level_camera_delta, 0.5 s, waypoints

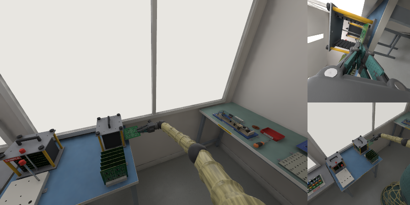R -136 715 785, -93 0 -36, 0 100 0, 1. Base. Camera 1614, 0 48 88, 100 0 0

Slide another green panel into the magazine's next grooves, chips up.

R457501484500500501499 B500500500
